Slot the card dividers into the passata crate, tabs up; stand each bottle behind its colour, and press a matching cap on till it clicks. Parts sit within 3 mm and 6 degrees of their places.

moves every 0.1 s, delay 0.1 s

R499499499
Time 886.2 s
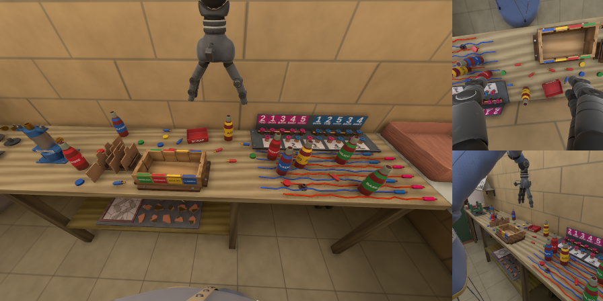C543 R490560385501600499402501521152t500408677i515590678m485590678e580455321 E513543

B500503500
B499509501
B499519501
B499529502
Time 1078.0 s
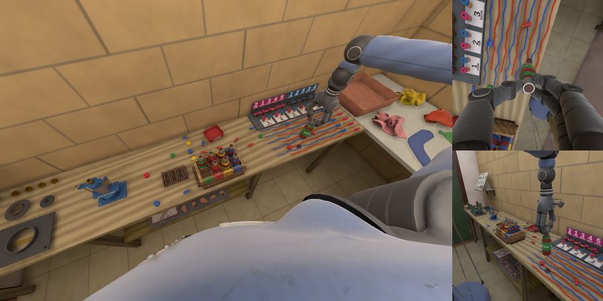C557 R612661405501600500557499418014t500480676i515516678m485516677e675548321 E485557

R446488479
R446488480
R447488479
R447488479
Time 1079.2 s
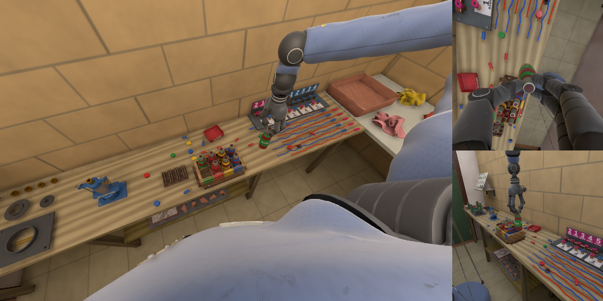C557 R546649379502600500557498418014t500480676i515516678m485516677e646531357 E485557

R447489478e458489530
R446490479e454492530
R446492479e453493528
R446494479499500501500e451494526
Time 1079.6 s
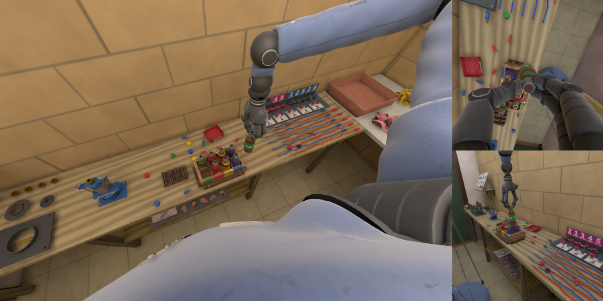C557 R527646371502600500557498418014t500480676i515516678m485516677e625524371 E485557

R446495479e449495524
R447496479e447498523
R448496479e446500520
R447495479e445498517
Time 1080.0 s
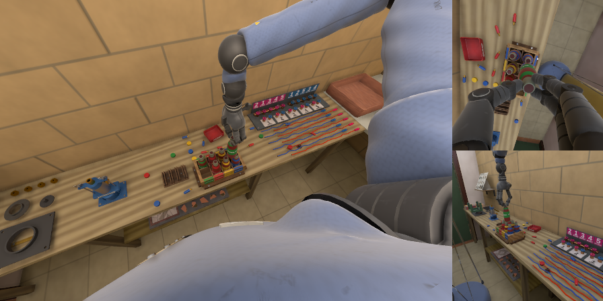C557 R502645361502600499557498418014t500480676i515516678m485516677e601521382 E485557

R447495478e445498514
R447494479e444496511
R450496480499500500500e440482505
R456501482t500517493i500483493e446484502
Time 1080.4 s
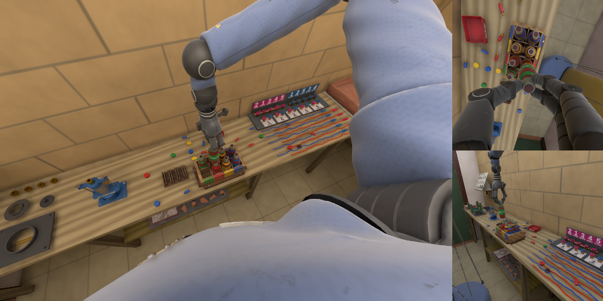C557 R480644353502600499557498418014t500480676i515516678m485516677e574519389 E485557

R470516488e465506504
R485532493e482526507
R495537498e492532507
R500534499e495529505
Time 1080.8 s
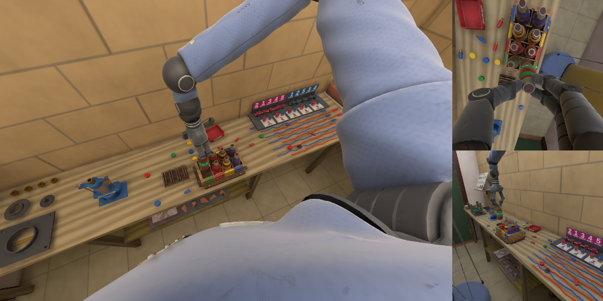C557 R469654349503600498557497418014t500480676i515516678m485516677e556519391 E485557

R500524499e498521503
R500514498
hold
hold
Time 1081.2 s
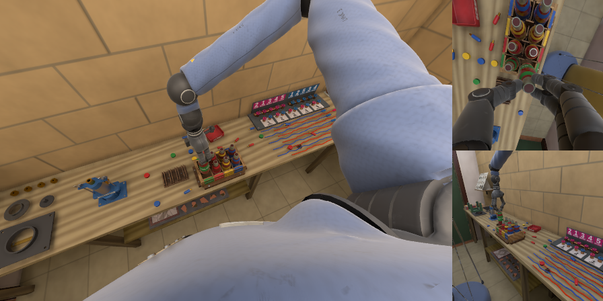C557 R469663348502600498557497418014t500480676i515516678m485516677e553528392 E485557

R499497499
hold
hold
hold
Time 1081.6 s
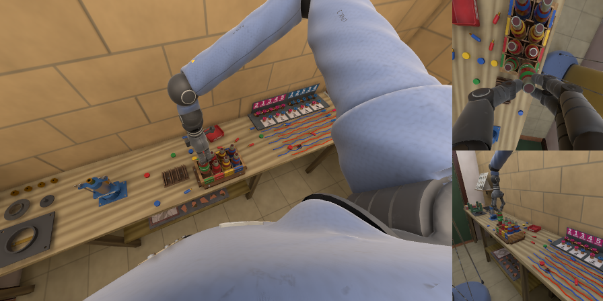C557 R469663348502600498557497418014t500480676i515516678m485516677e553528393 E485557

hold
hold
R500501498
R501505498
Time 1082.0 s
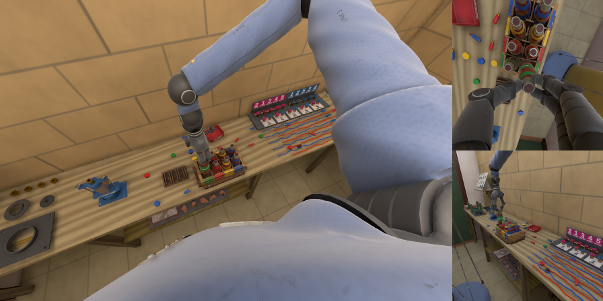C557 R469664348502600498557497418014t500480676i515516678m485516677e553528393 E485557

R501508498
R500510499
R499515499
R499519499
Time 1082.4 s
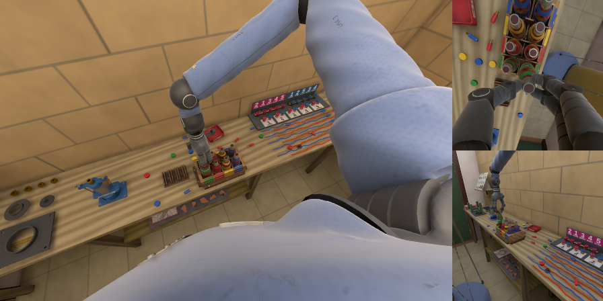C557 R469668348502600498557497418014t500480676i515516678m485516677e553532393 E485557

R499521499
R499521498e497516501
R499521498
R499521499
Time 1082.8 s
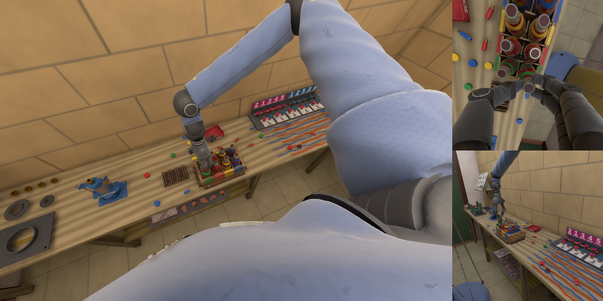C557 R469678348502600498557497418014t500480676i515516678m485516677e551539394 E485557

R500518498
R500513499
R499509499
R499505498
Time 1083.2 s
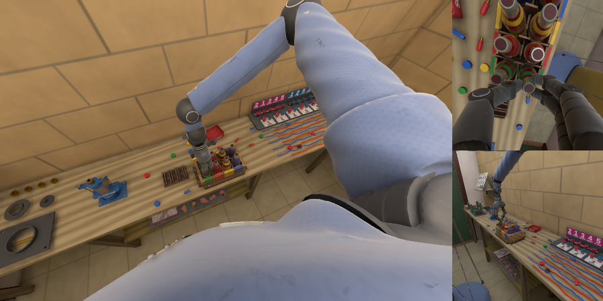C557 R469687348502600498557497418014t500480676i515516678m485516677e550546394 E485557

R499501498
R500499499
hold
hold
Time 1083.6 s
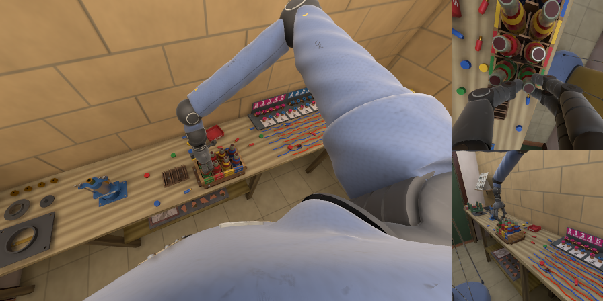C557 R469688348502600498557497418013t500480676i515516678m485516677e550548394 E485557

R499498499
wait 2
Ri500483492m500487495
R500499498t500515495i500485494m500489496
Rt500506498i500494498m500495499
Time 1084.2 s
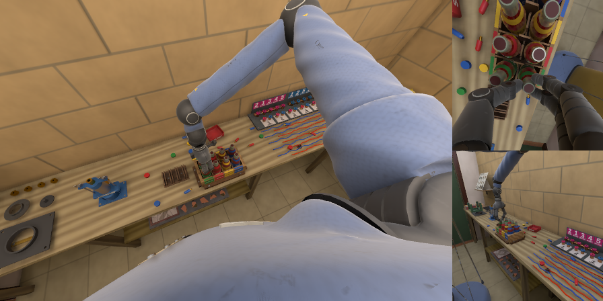C557 R469688348502600498557497418013t500480676i515516678m485516677e550547394 E485557

Rt500499500i500501500m500501500
R499499499t500498500i500502500m500502500
Rt500497500i500503500m500503500
Rt500497500i500504500m500504500
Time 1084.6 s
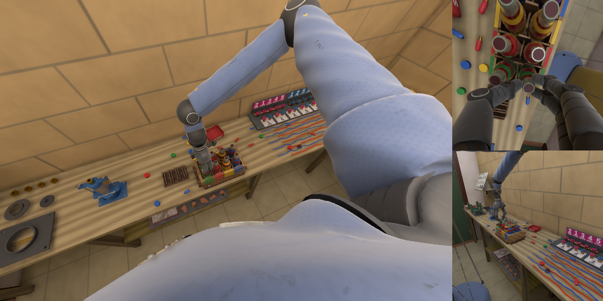C557 R469688348502600498557497418018t500478676i515518678m485518678e550548394 E485557

Rt500494500i500510500m500508500
Rt500496500m500509500
Ri500505500m500506500
Rm500502500
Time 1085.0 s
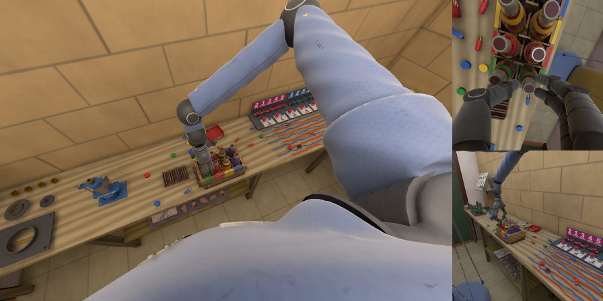C557 R469688348502600498557497418031t500473677i515526678m485526678e550548394 E485557

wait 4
R499500499
hold
hold
hold
R500493499
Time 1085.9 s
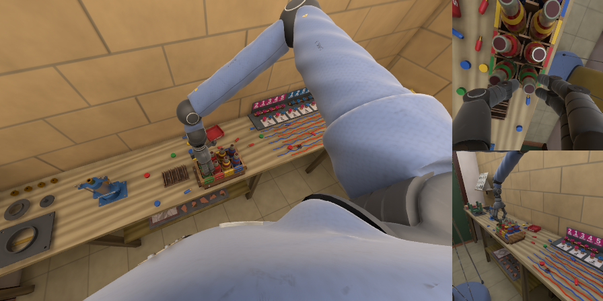C557 R469688348502600498557497418032t500472677i515527678m485527678e550548394 E485557

R500486498
R499477498
R499472498
R499475499
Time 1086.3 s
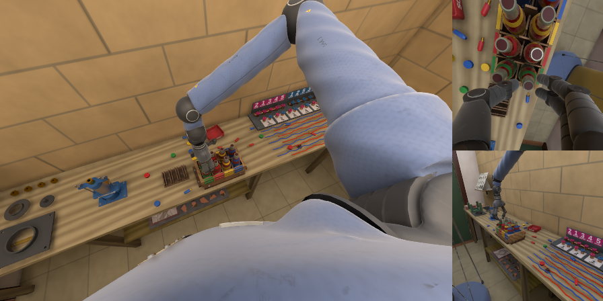C557 R469683348502600498557497418032t500472677i515527678m485527678e551544394 E485557

R499483499
R499492499
R499497499
hold
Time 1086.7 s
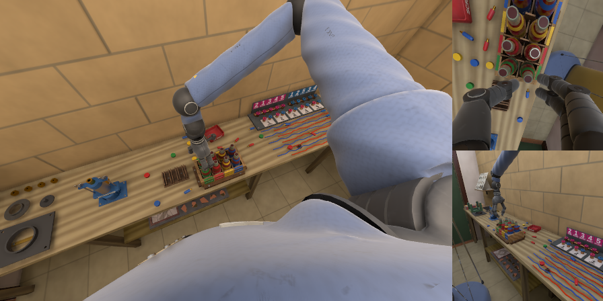C557 R469675348502600498557497418032t500472677i515527678m485527678e552539394 E485557

hold
Rt500497502i500503501m500503502
Rt500481506i500518505m500518505
Rt500463506i500540505m500535505
Rt500447500i500549500m500552500
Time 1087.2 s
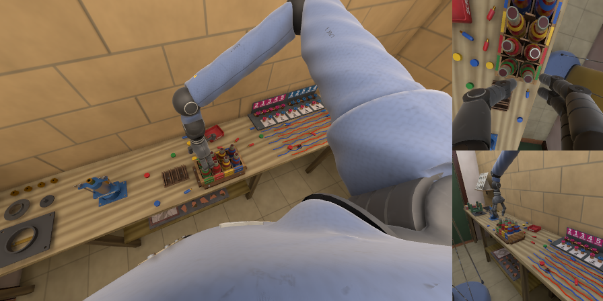C557 R469675348502600498557497418053t500462681i515537682m485537682e552539394 E485557

Rt500456495i500545495m500547495
Ri500529494
Rt500486495
hold
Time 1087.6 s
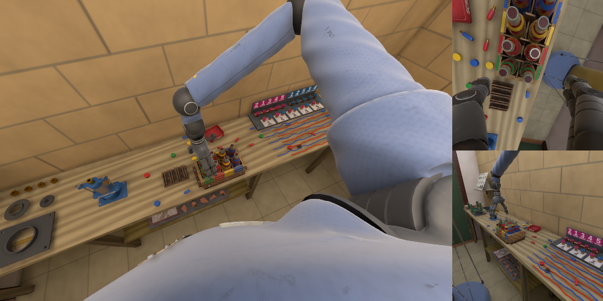C557 R469675348502600498557497418152t500412678i515588679m485588679e552539394 E485557

hold
Rt500499500
R499495499t500510500i500492500m500491500
R499490499t500513501i500488500m500488500e502491499
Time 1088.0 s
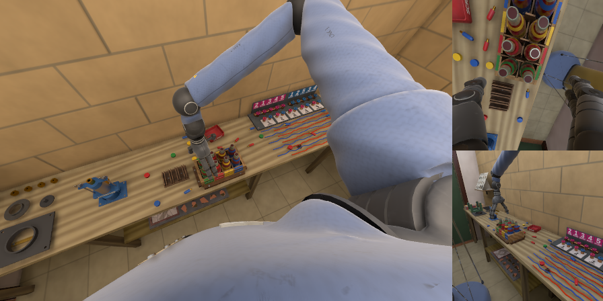C557 R469675348502600498557497418152t500407676i515590678m485590678e552539394 E485557

R501482499t500512500i500489500m500489500
R503473499t500509499i500490499m500489499
R511474503500501500500t500507500i500490500m500489500
R524484509500503500500t500506500i500489500m500489500
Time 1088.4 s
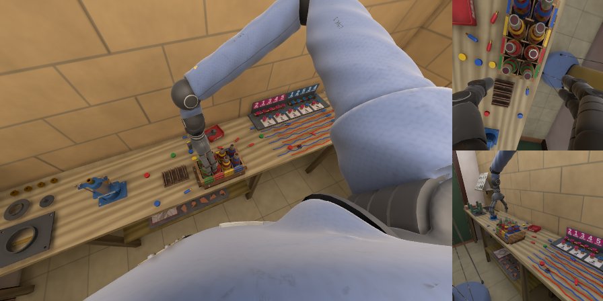C557 R471667349501600498557498418129t500423677i515575678m485573678e554533393 E485557

R536497513500504500500t500506500i500489500m500488500e545497496
R544506517500506500500t500507500i500489500m500488500e552502494
R548510518500507500500t500507500i500489500m500488500e555506491
R548511518500508500500t500508500i500489500m500488500
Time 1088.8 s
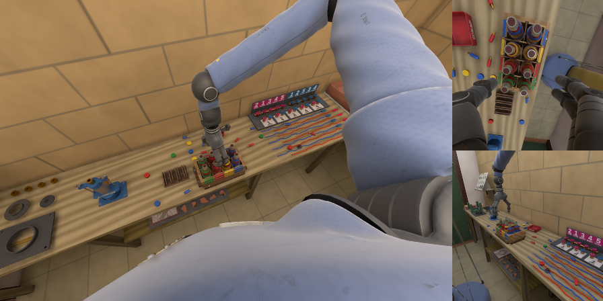C557 R487667356501600498551498414107t500431677i515562678m485559678e572530392 E485557

R547510518501508500500t500509500i500489500m500488499
R548510518501508499500t500509499i500488497m500488493
R548510518501509499500t500509500i500488493m500488488e555506482
R548510518500510500500t500509500i500488487m500487484e553504479
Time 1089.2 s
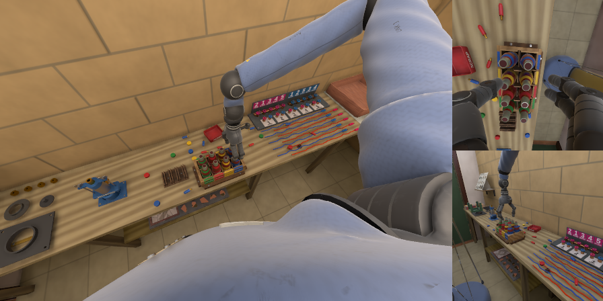C557 R507671364501600498540498408082t500441676i515547677m485543674e596533386 E485557

R548510518500510500500t500510500i500488485m500490489e555507476
R548511518501510499500t500512493i500491489m500497494e553511475
R548512518501510499500t500512488i500497494m500498498e553521472
R547512519501510500500t500512483i500498498e552525469
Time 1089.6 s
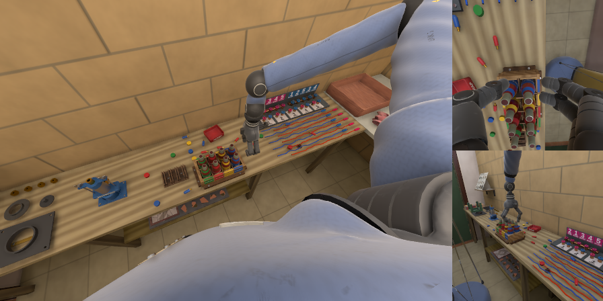C557 R528676373501600498526498403055t500455673i515533661m485533661e618536377 E485557

R547514518501510500500t500510489e547520469
R547515518501510499500t500503501i500497499m500497499e539512472
R547515517501510499500t500495506i500499500m500499500e537510471
R547514518501510500500t500499499e539519468
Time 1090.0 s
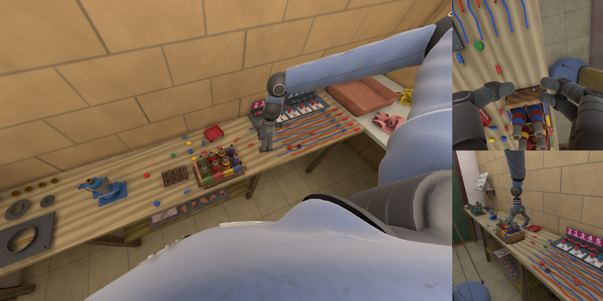C557 R548684382500600499511498401044t500465663i515531660m485531660e638545365 E485557

R547514518501510500500t500503494e537520466
R548514518501510500500t500501496e528513471
R547515518501509499500t500502498i500498499m500498499
R546514518501509499500t500499500i500499500m500500499
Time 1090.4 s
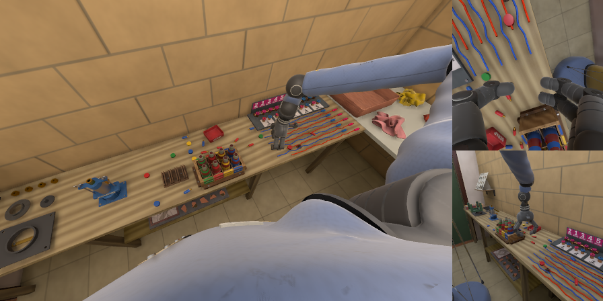C557 R568690390500600499496499400044t500465660i515531660m485531660e652550352 E485557

R546513518501508500500t500502499i500498500m500498500
R547514518501508500500t500504498i500497499m500497499e516503481
R547515517501507500500t500505498i500496499m500496499
R545516517501506499500t500501500i500502501m500502501
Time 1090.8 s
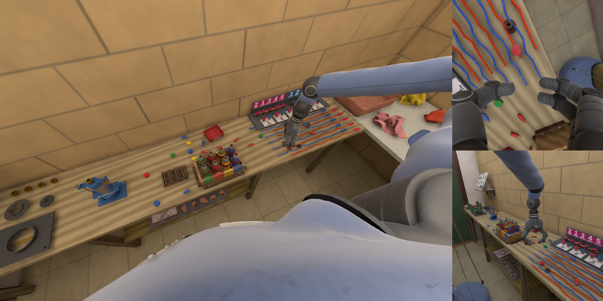C557 R588697399500600499484499401039t500467658i515528659m485528659e660552343 E485557

R537519513501505499500
R523523509501503500500
R512522504501502500500m500502500
R504515501501501499500i500501500
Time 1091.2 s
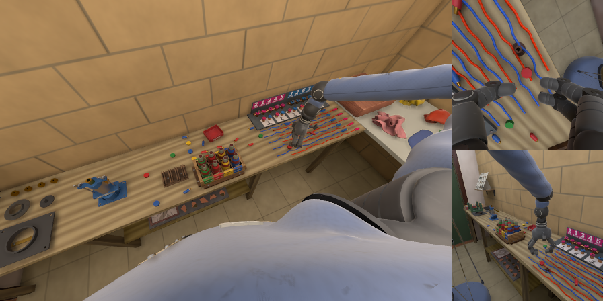C557 R602707404500600499478499402040t500468659i515530660m485530660e662555340 E485557

R500508499
hold
hold
hold
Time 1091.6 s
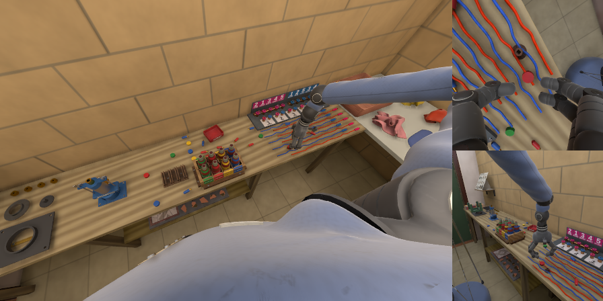C557 R603710405500600500478500403041t500468659i515531660m485531660e662557341 E485557

hold
hold
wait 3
R499497499
hold
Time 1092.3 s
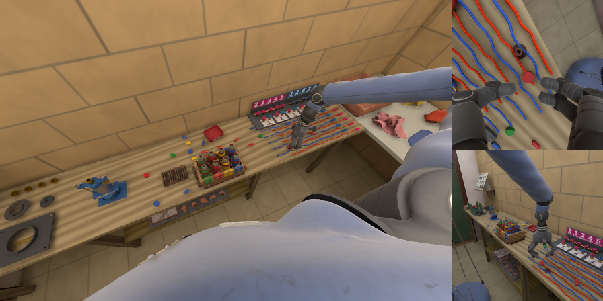C557 R603710405500600500478500403041t500468659i515531660m485531660e662557341 E485557

R499498499
hold
R499500499
R499504499
R499510499
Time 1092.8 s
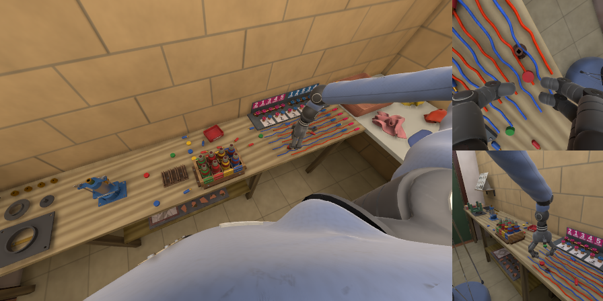C557 R602710405500600500478500403041t500468659i515531660m485531660e661557341 E485557

R500520498e495516504
R500527498
R500525498
R499518500
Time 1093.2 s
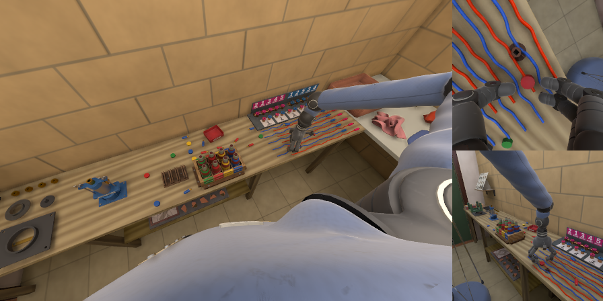C557 R603721404500600499478499403041t500468659i515531660m485531660e659563343 E485557

R499511500
R499506498
R499502498
hold
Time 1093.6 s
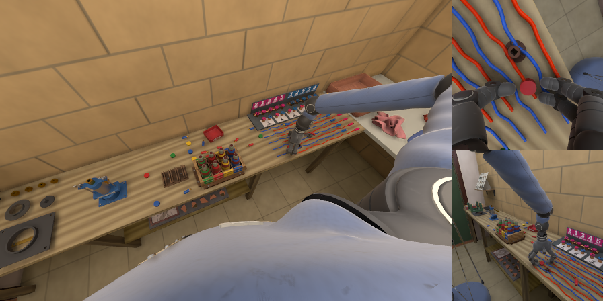C557 R602726404500600500478500403041t500468659i515531660m485531660e658566345 E485557

hold
R500498500t500505500i500496500m500496500
Rt500506500i500495500m500495500
Ri500495500m500495500
Rt500503500i500495500m500495500
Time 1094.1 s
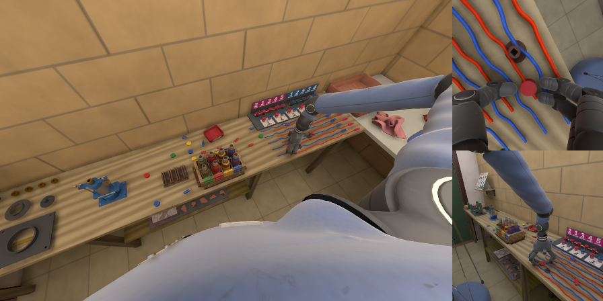C557 R602726405500600500478500403035t500471659i515528660m485529660e657566345 E485557

Rt500502500i500495500m500495500
Rt500502500i500495500m500495500
Rt500503500i500495500m500495500
Rt500503500i500495500m500495500
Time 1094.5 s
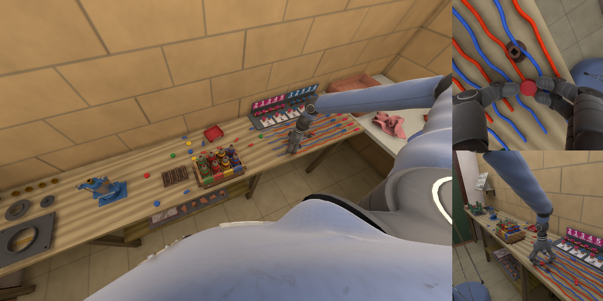C557 R602726405500600500478500403026t500474659i515523660m485523660e657566345 E485557

Rt500499500i500499500m500495500
Rt500500499i500499499m500500499
Rt500503498i500497498m500499499
Rt500505497i500496498m500498498
